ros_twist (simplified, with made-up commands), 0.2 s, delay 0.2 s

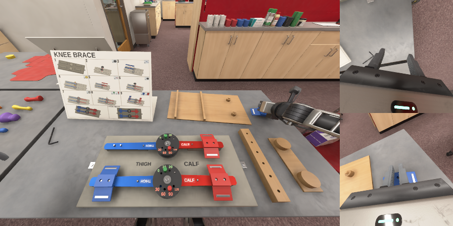R 542 -477 32, 79 -23 -57, -27 -96 0, 13. L 202 440 149, 0 0 -100, -91 42 0, 62. Base. Head 0 47. Camera 119 0 430, 68 0 -73, 0 -100 0

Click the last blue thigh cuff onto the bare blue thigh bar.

right_twist: {linear: {x: -0.003, y: -0.003, z: 0.102}, angular: {x: 0.00, y: 0.00, z: 0.00}}
right_gripper: {position: 0.013}
left_twist: {linear: {x: 0.000, y: 0.000, z: 0.000}, angular: {x: 0.00, y: 0.00, z: 0.00}}
left_gripper: {position: 0.062}
cmd_vel: {linear: {x: 0.000, y: 0.000}, angular: {z: 0.00}}
head: {pan: 0.00, tilt: 0.00}
